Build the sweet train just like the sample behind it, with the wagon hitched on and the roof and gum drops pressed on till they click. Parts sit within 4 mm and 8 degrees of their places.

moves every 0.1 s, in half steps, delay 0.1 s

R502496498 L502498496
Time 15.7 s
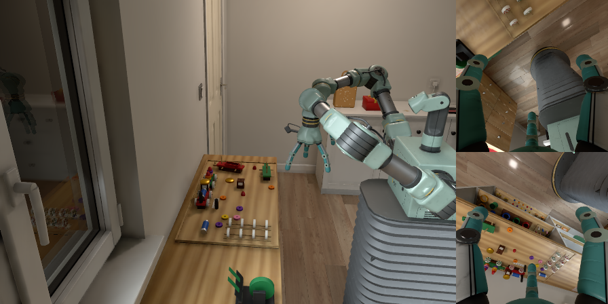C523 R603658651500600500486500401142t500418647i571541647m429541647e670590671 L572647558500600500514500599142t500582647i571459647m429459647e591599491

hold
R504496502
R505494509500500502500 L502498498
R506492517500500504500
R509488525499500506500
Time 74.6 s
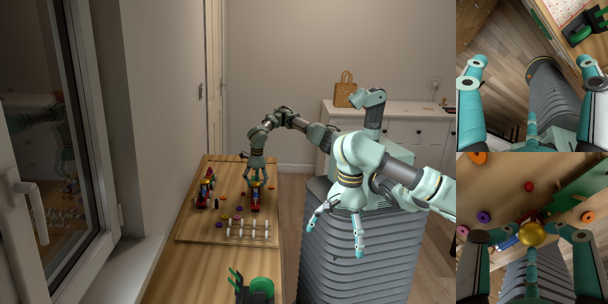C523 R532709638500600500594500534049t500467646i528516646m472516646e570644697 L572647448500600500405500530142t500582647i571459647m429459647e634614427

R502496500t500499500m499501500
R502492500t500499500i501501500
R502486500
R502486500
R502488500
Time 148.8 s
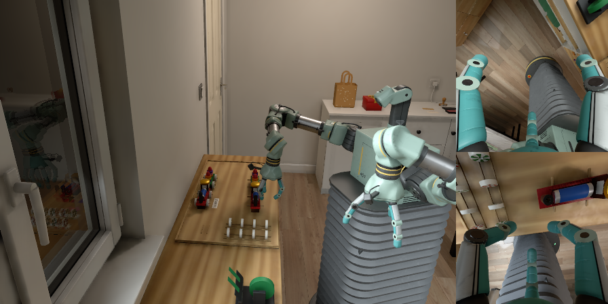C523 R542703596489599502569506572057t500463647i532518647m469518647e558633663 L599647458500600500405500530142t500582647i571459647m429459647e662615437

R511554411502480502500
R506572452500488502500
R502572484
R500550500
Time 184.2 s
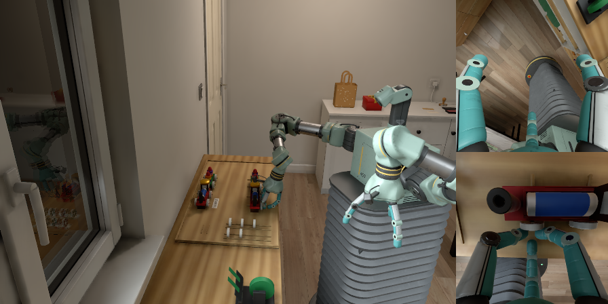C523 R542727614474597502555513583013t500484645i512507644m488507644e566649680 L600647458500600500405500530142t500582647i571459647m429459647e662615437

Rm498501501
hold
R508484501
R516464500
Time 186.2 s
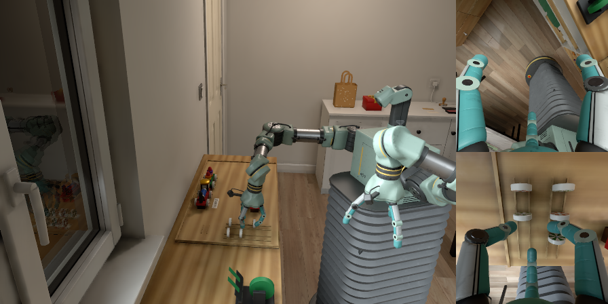C523 R517717564486599502559507581056t500464647i531518647m469518647e549645629 L599647457500600500405500530142t500582647i571459647m429459647e662615437

hold
hold
hold
hold
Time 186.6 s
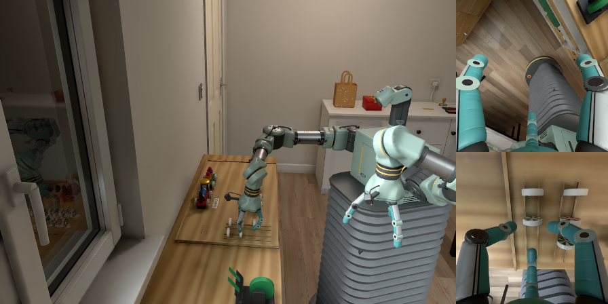C523 R516718561486599501559507581056t500464647i531518647m469518647e549646625 L600647458500600500405500530142t500582647i571459647m429459647e662615437

hold
R502518502
R502536502
R502548502
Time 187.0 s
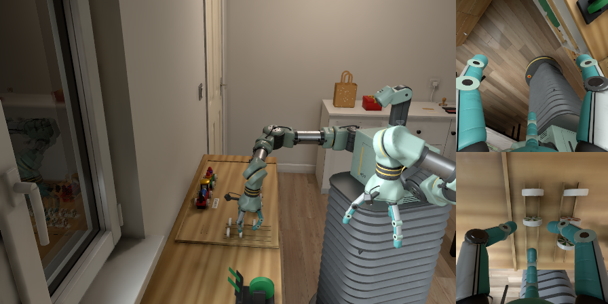C523 R516719561486599501559507581056t500464647i531518647m469518647e549646625 L600647458500600500405500530142t500582647i571459647m429459647e662615437

R502542502t500505500i496498500m504498500
R502528502t500506500m505497500
R502512502t500506500i496498500m505497500
Rt500505500i496498500m505497500
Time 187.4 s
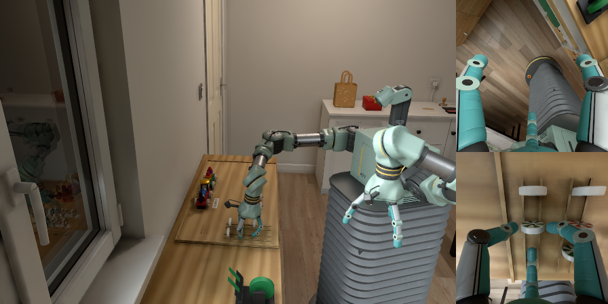C523 R516727561486599501559507581048t500469647i528516647m472516647e549652625 L599647458500600500405500530142t500582647i571459647m429459647e662615437

Ri496498500
Rt500503499i498499499m503498499
R502492502t500507497i493495497m507496497
R502468502t500510496i489492495m511493495
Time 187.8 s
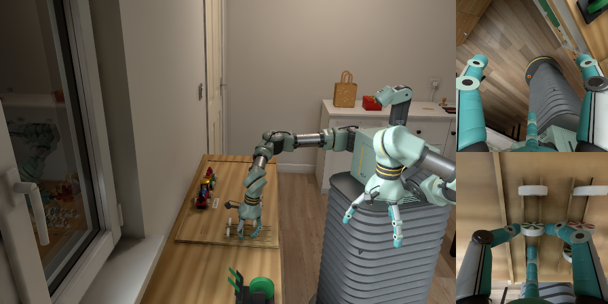C523 R516727561486599501559507581041t500472647i526516647m476514647e549652625 L600647458500600500405500530142t500582647i571459647m429459647e662615437

R501436504t500510496i488491495m511494495
R503406506
R506392517t500510497i490489496m504498499
R514400546t500509497i492488496m501499500
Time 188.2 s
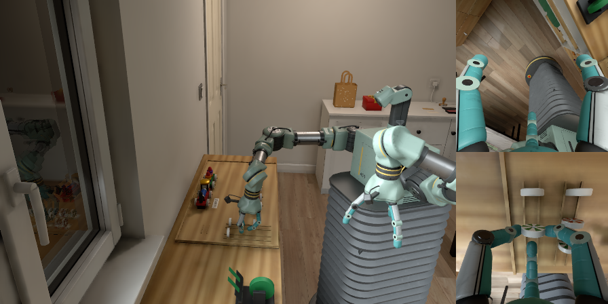C523 R516718561486599501559507581030t500475646i522517645m487507642e549646626 L599647458500600500405500530142t500582647i571459647m429459647e662615437

R524418580t500508498i494489497m499501501
R534450615t500505499i496490498m496502502
R540474634500498500500t500504499i498491499m494503503
R544490645t500503499i499493499m494504503
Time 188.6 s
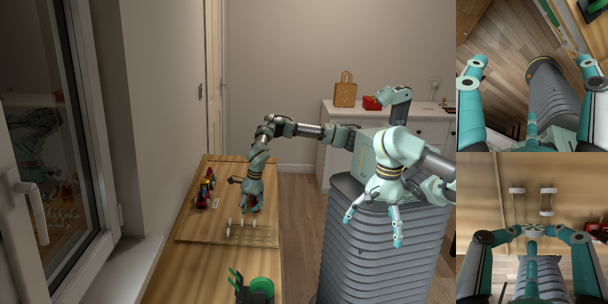C523 R519703573486599501559508581030t500474646i523517646m487507642e551635639 L600647457500600500405500530142t500582647i571459647m429459647e662615437

R544494645t500503499i499495499m495503502
R544494645500498498500t500502499m496502501
R544494645i498497499m497502501
R544494645502498498500
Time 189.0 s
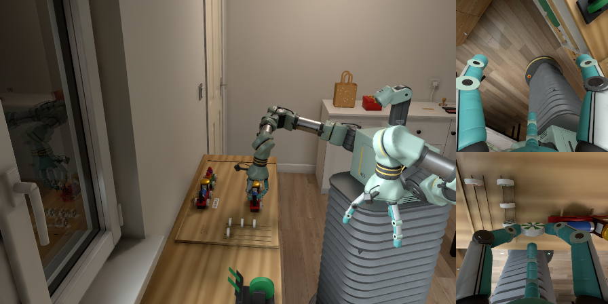C523 R527702599485599501558508581037t500473647i526515647m481511645e558634665 L600647458500600500405500530142t500582647i571459647m429459647e662615437

R544494645502498500500t500504499i495496498m501500500
R544494645t500506498i492494497m504498498
R544494645500498500500m505497498
R544494645t500506498i493493497
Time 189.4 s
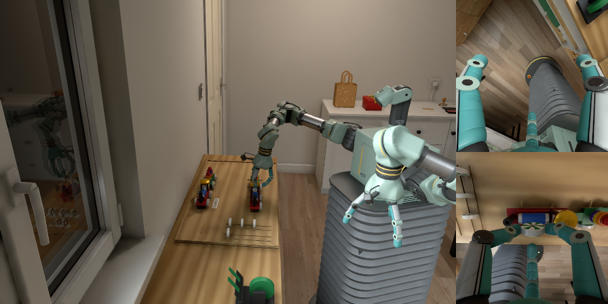C523 R534701625485599501557508582036t500474646i525516646m481511645e574636688 L600647458500600500405500530142t500582647i571459647m429459647e662615437

R544494645500498498500m501499500
R544494645t500504499i496493498m499500501
R545494643502498498500i497494498m497501501
R545500641502498500500t500503500i498495499m497502501
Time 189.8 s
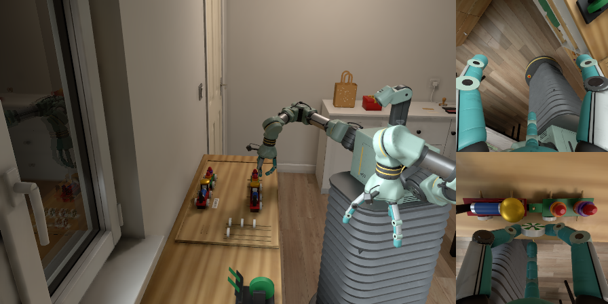C523 R542701651486599500556508583034t500474646i524516646m484510644e595642706 L600647458500600500405500530142t500582647i571459647m429459647e662615437

R542512634t500503499i499496499m497502501
R533540607t500502499m497502501
R523568571t500502499i499497499
R512590536502498500500i498497499
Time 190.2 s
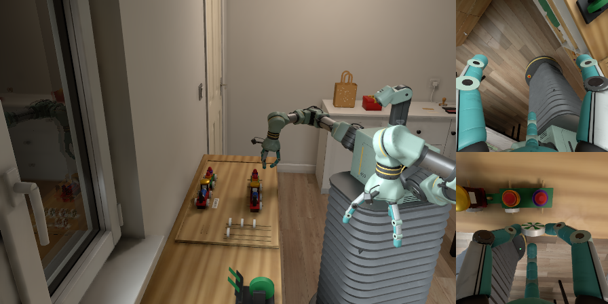C523 R549703675486599500555508583037t500473647i526515647m480511645e615651715 L600647458500600500405500530142t500582647i571459647m429459647e661615437

R504598513t500505499i493495498m503498499
R502594502t500508497i490493496m507496497
R502580498500500500500i489492496
R504550500t500506498i493493497m503499499
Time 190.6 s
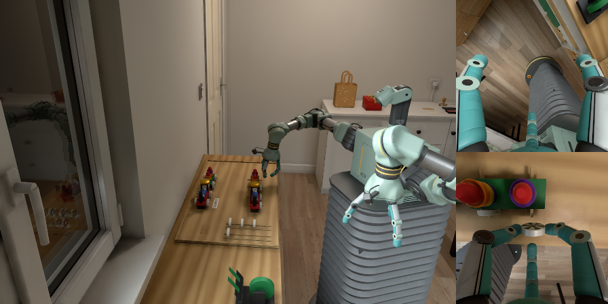C523 R550720680486599501554507584035t500474646i524516646m482510645e619654716 L599647458500600500405500530142t500582647i571459647m429459647e661615437

Rt500504499i496493498m498501501
Rt500503500i498493499m496502502
Rt500503500i499494499m495502502
Rt500503499i499495499m496502501
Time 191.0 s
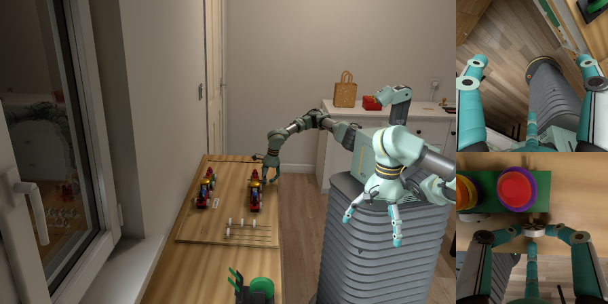C523 R551727680486599501554507584034t500473647i524516646m483510644e618654715 L599647458500600500405500530142t500582647i571459647m429459647e661615437

Rt500503499i499497499m497502501
Rt500502499
R498496498
R490494497500498500500i498497499m499501500
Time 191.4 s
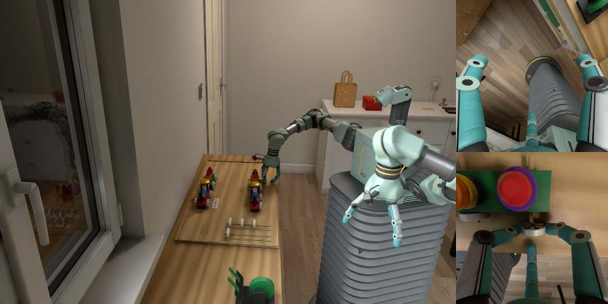C523 R551727680486599501554507584038t500473647i526516647m479512646e618653715 L599647458500600500405500530142t500582647i571459647m429459647e661615437

R486494496
R488496499t500503499i497497499m501500500
R492496499t500504498i495495498m503498499
Rt500506498i494494498m504497499
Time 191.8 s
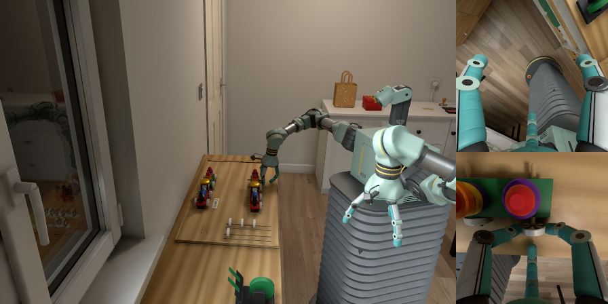C523 R549727679486599500554507584039t500473647i526516646m479512646e616653715 L599647458500600500405500530142t500582647i571459647m429459647e661615437

R498496500t500505499m503498499
R498496502t500505499i493494498m502499499
R498498502t500504499i495495498
R498500500t500503499i497495499m499501501
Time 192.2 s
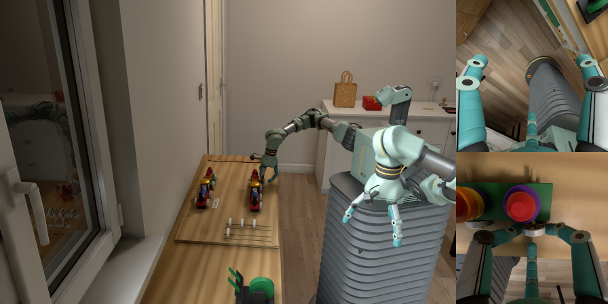C523 R548726679486599500554507584035t500474647i525516646m482510645e615653715 L600647458500600500405500530142t500582647i571459647m429459647e661615437

R498500498i498495499m497502501
R496498498t500502499i499496499
Rm497501501
R498496500i499497499
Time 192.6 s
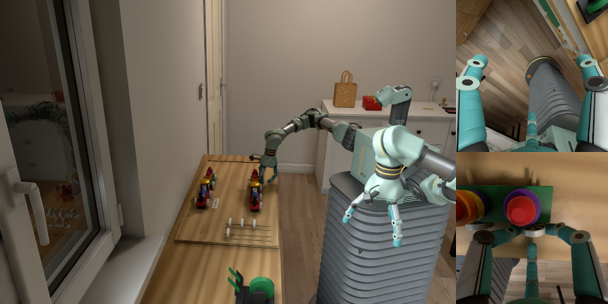C523 R547727679486599500554507584037t500473647i526516647m480512645e614652714 L600647458500600500405500530142t500582647i571459647m429459647e661615437

Ri498497499
R500496502t500503499i496496498m501500499
Ri495495498m502499499
Rt500504499i495495498
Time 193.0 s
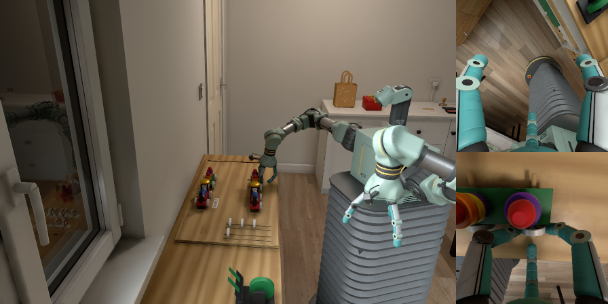C523 R546727679486599500554507584038t500473647i526516647m479512646e614652714 L599647458500600500405500530142t500582647i571459647m429459647e661615437

Rt500505499i493494498m503498499
Rm503498499
Ri495494498m502499499
Rt500504498i497494498m499501500
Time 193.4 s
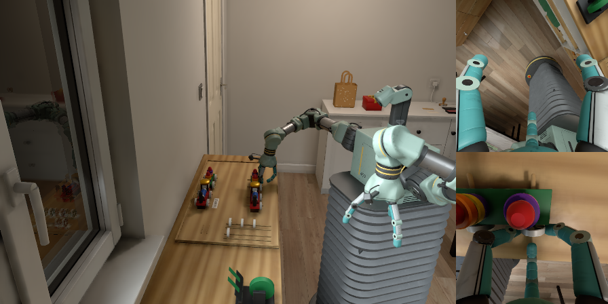C523 R546727679486599500554507584034t500473647i524516646m483510644e614652714 L599647458500600500405500530142t500582647i571459647m429459647e661615437

R502496498t500503499i498495499m498502501
Ri499496499m497502501
Rt500502499
Rm498501501
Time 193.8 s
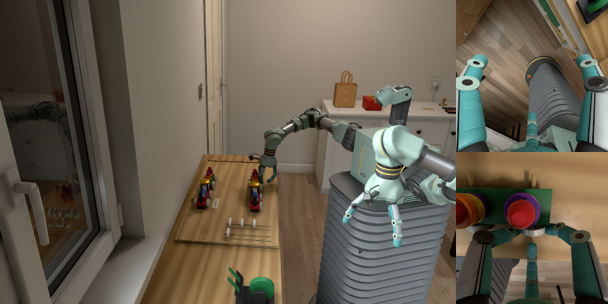C523 R546727679486599500554507584037t500473647i525515647m481511645e614652714 L599647458500600500405500530142t500582647i571459647m429459647e661615437

Ri498497499
Rt500505499i495495498m502499500
Ri494495498m503498499
Rt500501500i498498500m501499500
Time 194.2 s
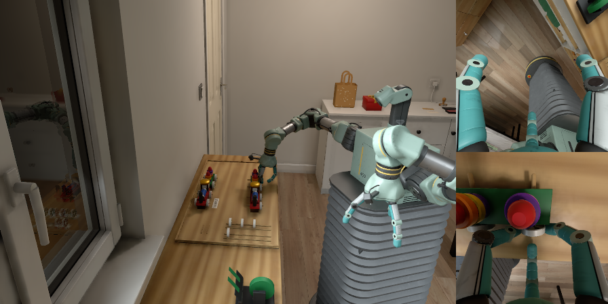C523 R546727679486599500554507584037t500473647i526515646m480512646e614652714 L599647458500600500405500530142t500582647i571459647m429459647e661615437

R504498499t500498500i501500500m498501500
Rt500497500i503501500m496502501
R504498500t500496500i504501500m495503501
Ri503501500m496502500
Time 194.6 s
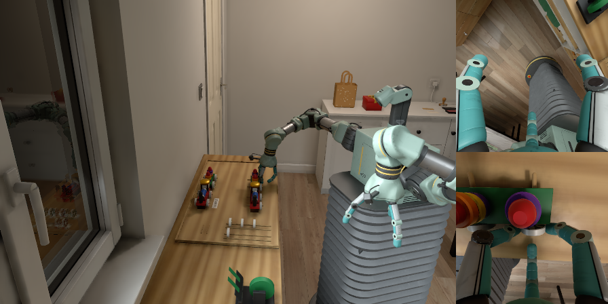C523 R547727679486599500554507584041t500471647i527517647m479512646e614652714 L599647458500600500405500530142t500582647i571459647m429459647e661615437

Rm497502500
Ri499499500m497502500
Rt500496500i501500500m494503501
R504496499t500495500i502501500m494504501
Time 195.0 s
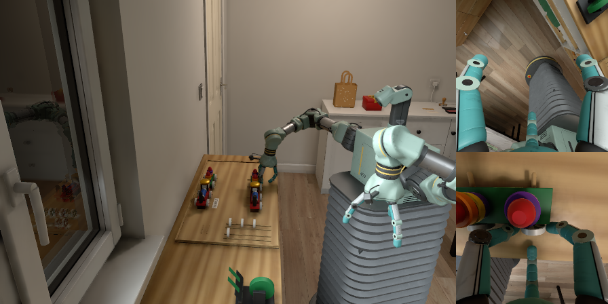C523 R547727679486599500554507584047t500469647i529517647m475515646e614652714 L599647458500600500405500530142t500582647i571459647m429459647e661615437

R508498499
R514498500501500504500
R522500501501500510500t500505500i496497500m504497500
R524500501502500516500t500513500i489494500m511493500
